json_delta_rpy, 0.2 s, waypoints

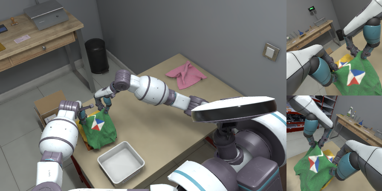R 822 108 202, -8 16 -98, 91 41 0, 3, tips 25 43 153, 28 69 155, 6 64 154. L 836 230 205, -4 -13 -99, -96 29 0, 2, tips 16 -40 153, 33 -61 154, 6 -65 156. Base. Camera -140 536 1307, 57 -42 -70, -63 -77 -5

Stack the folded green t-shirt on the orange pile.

{"right": {"position": {"x": 50.5, "y": -2.8, "z": -27.0}, "rotation": {"roll": 0.3, "pitch": 2.0, "yaw": -0.2}, "grip": 0.00, "thumb": {"thumb_x": -0.2, "thumb_y": 26.8, "thumb_z": -11.0}, "index": {"index_x": 1.0, "index_y": -20.0, "index_z": -8.3}, "middle": {"middle_x": 0.9, "middle_y": -8.4, "middle_z": -4.4}}, "left": {"position": {"x": 50.0, "y": -1.0, "z": -27.1}, "rotation": {"roll": 0.2, "pitch": 2.0, "yaw": 0.2}, "grip": 0.00, "thumb": {"thumb_x": 8.4, "thumb_y": -29.1, "thumb_z": -10.1}, "index": {"index_x": -4.6, "index_y": 17.5, "index_z": -8.3}, "middle": {"middle_x": 0.2, "middle_y": 10.5, "middle_z": -5.5}}, "base": {"forward": -0.2, "left": -0.2, "turn_left": 0.0}}
